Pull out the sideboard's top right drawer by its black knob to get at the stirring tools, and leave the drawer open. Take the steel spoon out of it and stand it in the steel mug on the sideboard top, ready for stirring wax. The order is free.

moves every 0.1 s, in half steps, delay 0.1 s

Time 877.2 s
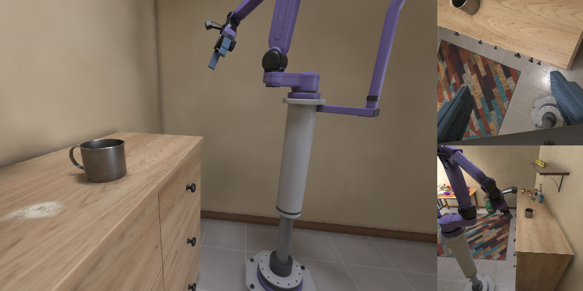C515 R497470461470582452461535585094e563397449

hold
R494510494502502499500
R483524484504504498500
R472542472505506497500
R462558466507508496500
R457570462508510498500
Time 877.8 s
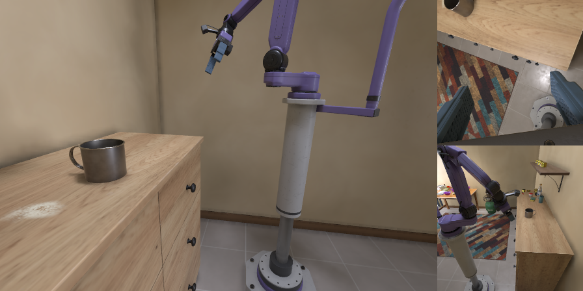C515 R492477457469584455464533587094e560396450

R457576457511512499500
R459580456512512498500
R462582454515512499500
R468580452521514500500
R475578448523514501500
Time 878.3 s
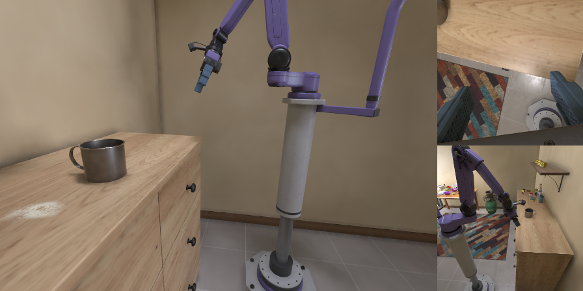C515 R480501443467590472476521595094e542398449

R484578445525512500500
R495578444530512500500
R505570450531512499500
R515560460529510498500
R520556465527510499496e484540423
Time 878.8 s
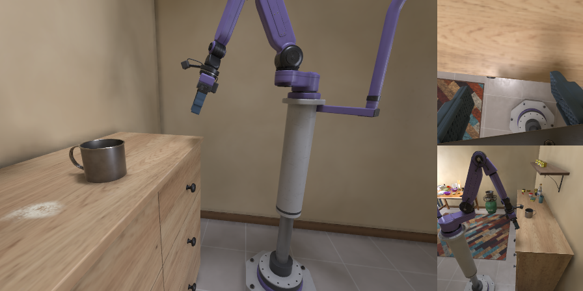C515 R480521429466594500487495599094e527406432

R528564463528510501500e486552414
R537572458531510504492e481562408
R537576455531508508500
R534576457529506512496
R529578460527504517500
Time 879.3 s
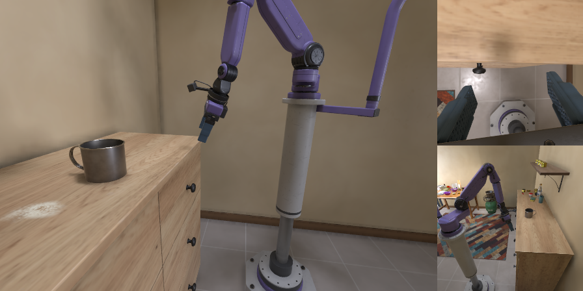C515 R488538420463589526496470595082e523419412

R522580461525500521496
R514584466524496524500
R505584470522496525496
R498582474522494525500
R491576478521494523500
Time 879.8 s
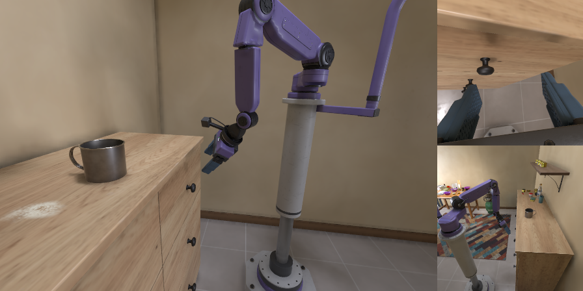C515 R492561410446571545504449586074e523449387

R488568481517494520500
R488558486514494518496
R489544488509494513500
R491530491507496510500
R494516494
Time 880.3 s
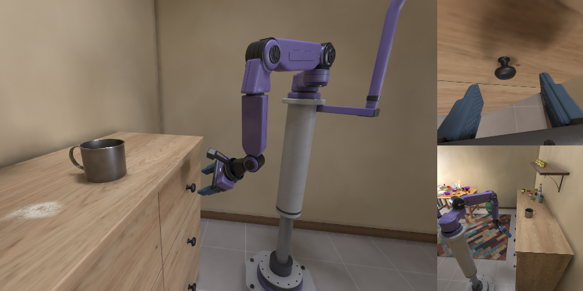C515 R489577406432554551509438578070e527477378

R499506498
hold
hold
R485510510500500500492
R468520521500500500484
R462526527
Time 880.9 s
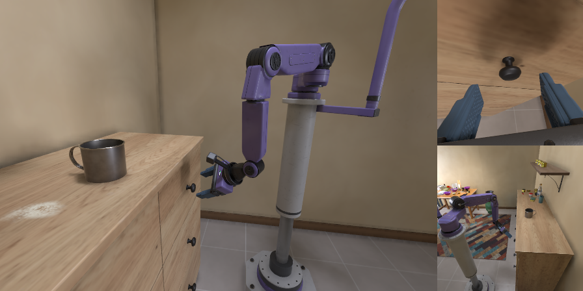C515 R486580407432552551510437577070e526483380

R464526526500500500482
R468522521
R475518518
R487510509
hold
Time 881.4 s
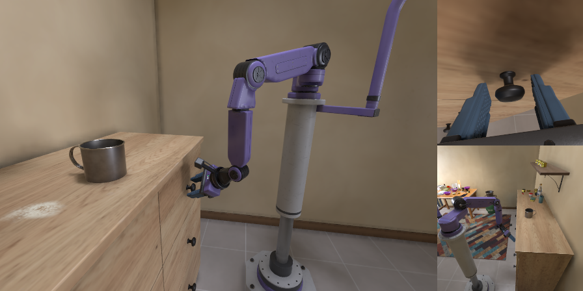C515 R477586413432552551510437577050e520489387

hold
R500500500500500500460
R500500500500500500460
R500500500500500500460
R500500500500500500460
R500498500500500500490
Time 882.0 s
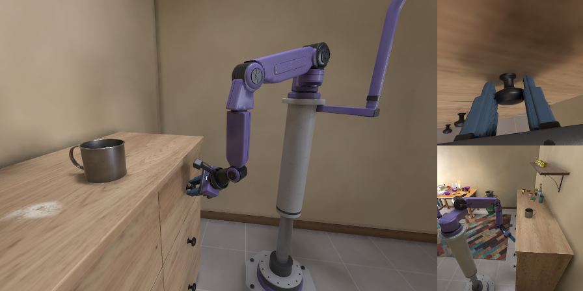C515 R477586413432552551510437577033e520489387

R500498500500500500490
R500498500500500500490
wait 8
R521498498
R545498495
R572498491
R591498488
R595498488
R592498490
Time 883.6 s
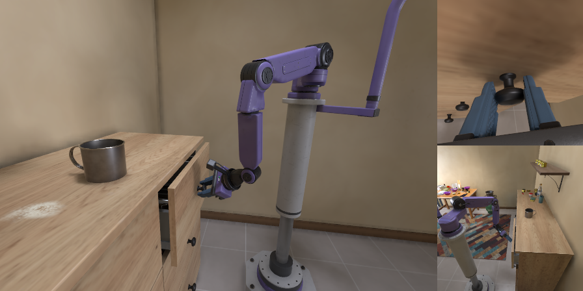C515 R493586411431552551510438578033e530489378

R591498488
R592498490
R590498491
R589498489
R589498489e589506451
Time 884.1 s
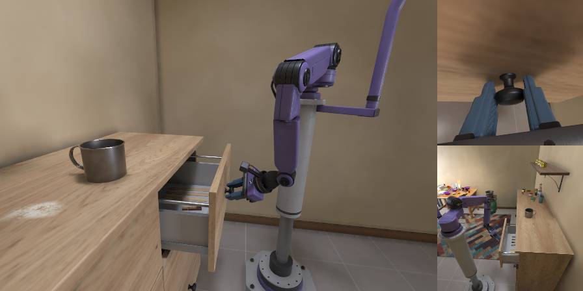C515 R517586408431552551510438578033e550490367

R592498490e599506448
R589498489e607504455
R586498491e611502466
R577498491e605500476
R567498494e593498487
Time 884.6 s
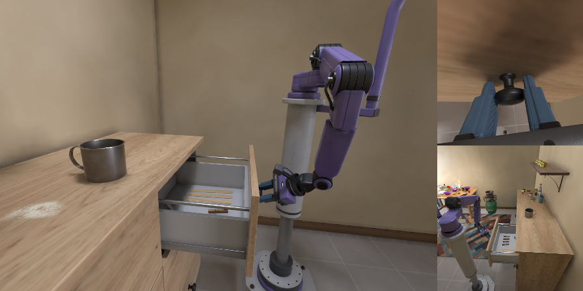C515 R541586405431552551510437577033e579492356

R552498495e571498494
R539498497
R520498499
R507498501
hold
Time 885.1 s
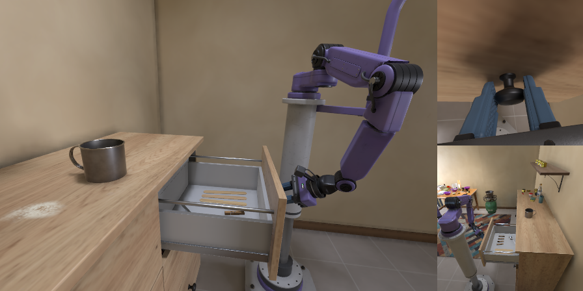C515 R552586404431552551510437577033e591492355

hold
hold
hold
R499498503500500500525
hold
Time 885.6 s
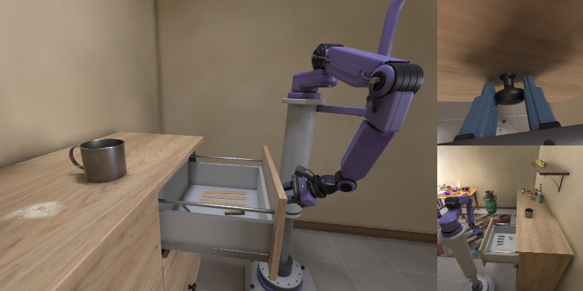C515 R552586404431552551510437577033e591492355

hold
hold
hold
hold
R499500498
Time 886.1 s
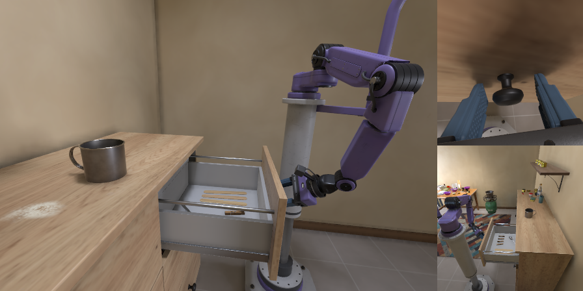C515 R552585404431552551510437577058e591491355

R505488493503496496500
R513470486505490493500
R521448480508484489500
R523430474512478485495e545420490
R516420471515474481500e536406495
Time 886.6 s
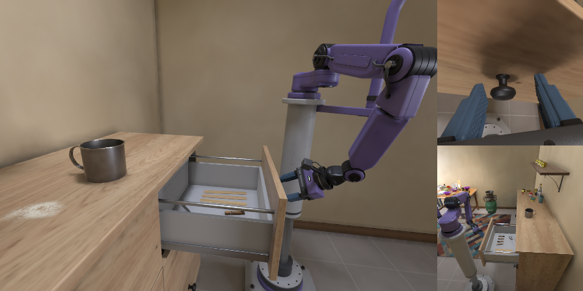C515 R555577400430554547499433575058e595484353

R507414471515474481491
R496414471516472483500
R481416472516472483487
R466422475517472484500
R455430479517470484496
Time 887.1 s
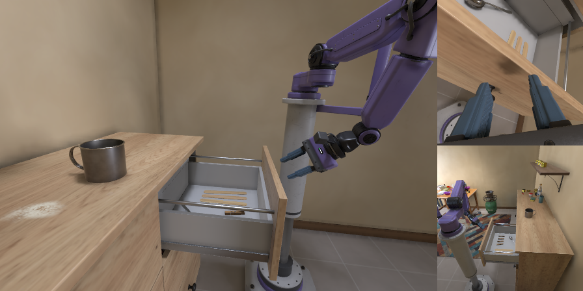C515 R553552392430562536465427558045e595452354

R443448482517470484500
R434466487517470484496
R428486493515470485500
R425502495514470484496
R422520498512470485500
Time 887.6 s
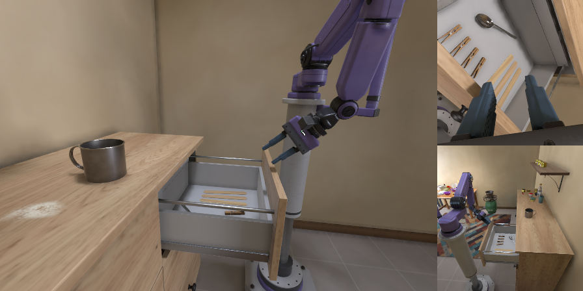C515 R535544389431568525440427534033e573440359

R424534502511470483496
R427546507510468481500
R429552511509468482496
R435558514506468481500
R439562517503468480496
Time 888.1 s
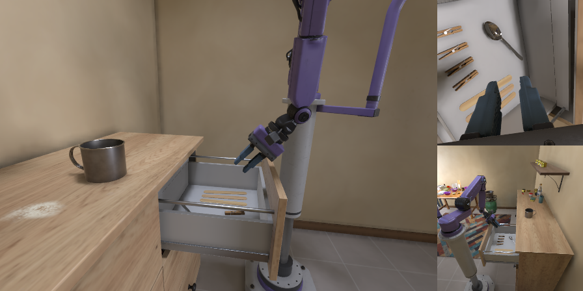C515 R515557391438578513422437507025e543448365

R441564520503468480500
R443562525504470482500
R444562527503468480500
R444562527501468481500
R443564525500468482500
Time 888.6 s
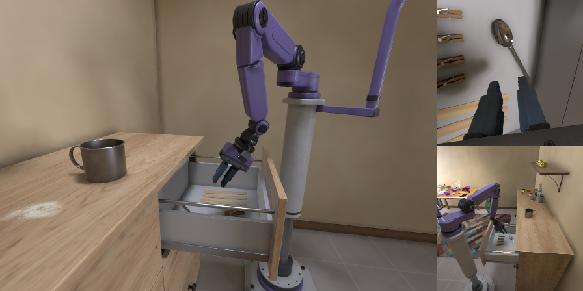C515 R501573397450587500414451483021e519458379

R441568522500470482500
R442564519501472484500
R449554515500476487500
R460542510501484488500
R471532504500488491500
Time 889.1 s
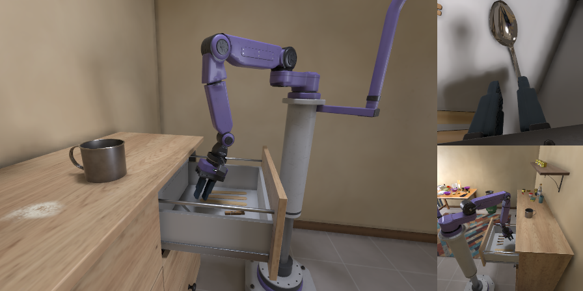C515 R485591403466593489415465460021e497471404

R481520503499492494500
hold
R500502500
hold
hold
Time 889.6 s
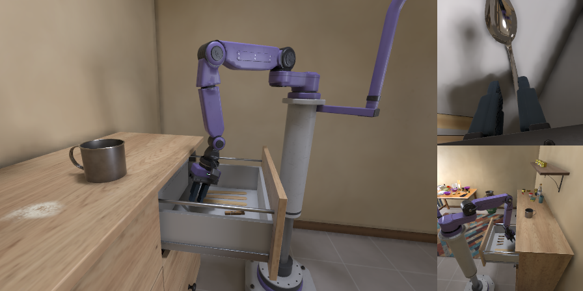C515 R483594403469594488416467457021e495473407

hold
hold
R499500498
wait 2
R500502500
R491512500500496496500
R482524500501492493500
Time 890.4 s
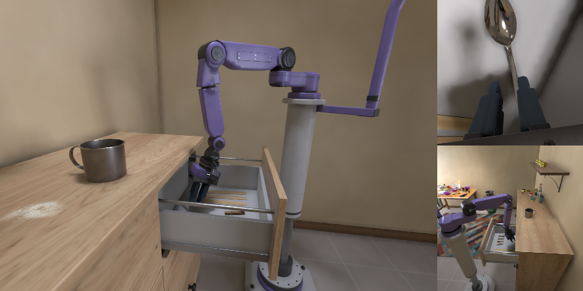C515 R483594403469594488416467457021e495473407

R478532500501492493500
R481534499499492494500
R487532498
R492526497
R496514497
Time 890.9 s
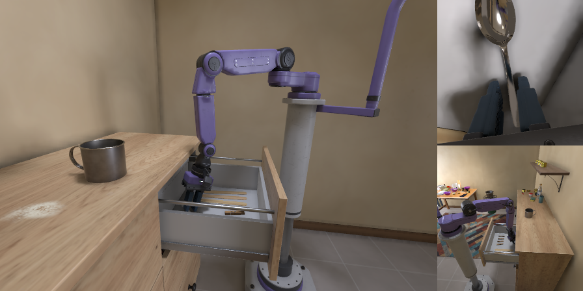C515 R478602402475596486417472452021e493480411

R499504498
hold
R500502500500500500479
hold
hold
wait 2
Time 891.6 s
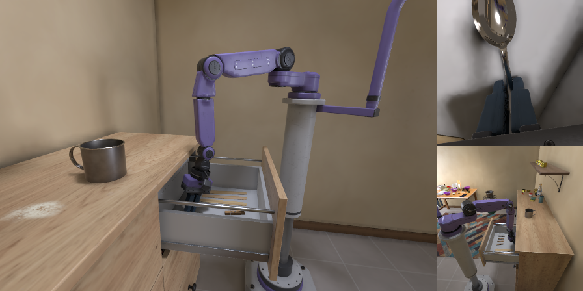C515 R477604402475596486417471452008e494482412

hold
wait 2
R517486493501496497500
R535468486503490496500
R548450479503484494500
R556434477504480491500
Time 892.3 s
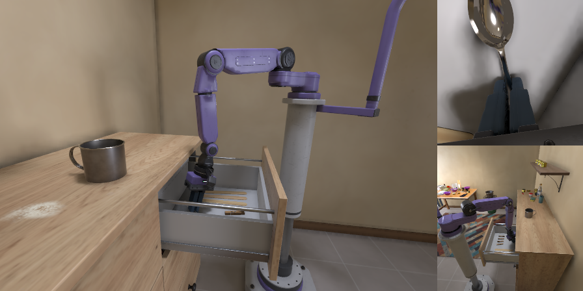C515 R484597400479597486420474445008e495475407

R558422476503478489500
R555414476503478489500
R544408477506478490500
R534402480509478491500
R522398482510478493500
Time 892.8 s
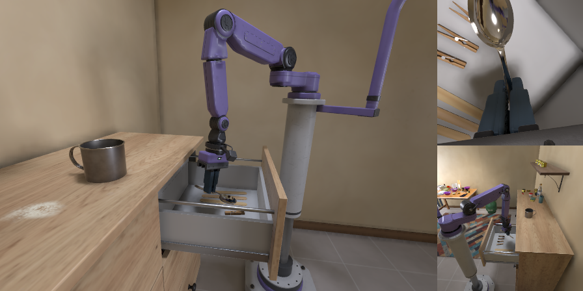C515 R496576394489599487430483430008e500455401

R511398483511478494500
R497398486512480498500
R484398486515480503500
R466404482518482509500
R449408480518484513500
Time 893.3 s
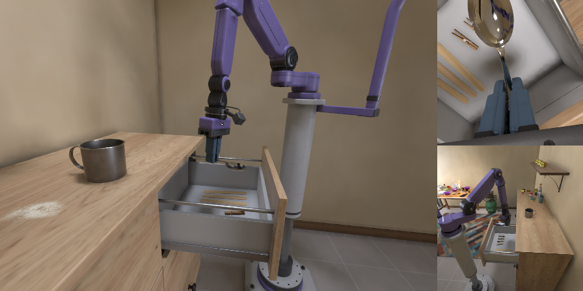C515 R495545389491600499447494416008e516424403

R432414479518486517500e539460502
R424422477520488521500e531474495
R416430474520490525500
R411436472518492526500
R409442469517494527500
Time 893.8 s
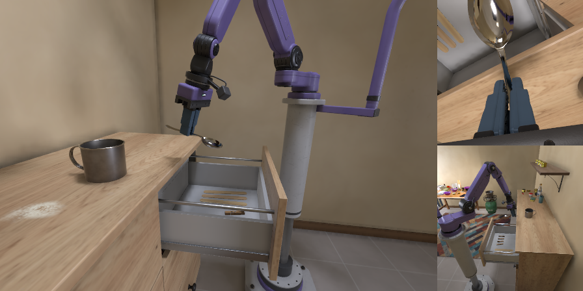C515 R474525383471595515456501410008e523418402

R407446465517496527500
R404450465515496528500
R404454465514496527500
R403456463512496527500
R403458463510496528500
